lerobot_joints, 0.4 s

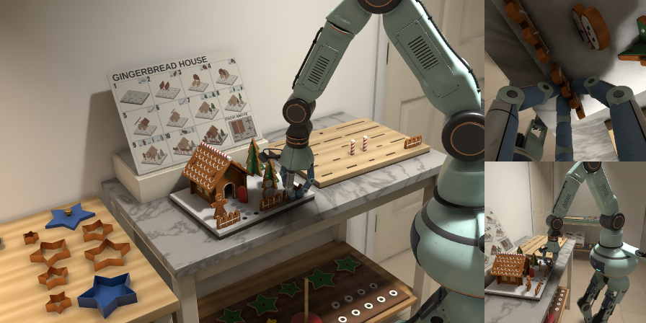R joints 3 22 125 -4 22 96, 395 -33 901, 7 -4 -100, -10 -99 3, 11, tips 0 -13 145, 15 9 146, -10 3 144. Torso joints 289. Camera 101 1226 1628, 30 -85 -44, -95 -31 -5
{"j1.pos": 3.5, "j2.pos": 22.0, "j3.pos": 125.0, "j4.pos": -3.6, "j5.pos": 22.1, "j6.pos": 95.7, "grip.pos": 8, "thumb_x.pos": 0.0, "thumb_y.pos": -13.3, "thumb_z.pos": 145.3, "index_x.pos": 14.9, "index_y.pos": 8.5, "index_z.pos": 146.4, "middle_x.pos": -9.9, "middle_y.pos": 3.3, "middle_z.pos": 144.5, "t1.pos": 289.3}

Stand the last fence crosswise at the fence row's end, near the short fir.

{"j1.pos": 3.5, "j2.pos": 21.4, "j3.pos": 125.0, "j4.pos": -3.5, "j5.pos": 22.7, "j6.pos": 95.6, "grip.pos": 15, "thumb_x.pos": 0.0, "thumb_y.pos": -18.3, "thumb_z.pos": 146.3, "index_x.pos": 17.0, "index_y.pos": 9.5, "index_z.pos": 146.4, "middle_x.pos": -15.9, "middle_y.pos": 9.3, "middle_z.pos": 146.5, "t1.pos": 289.3}
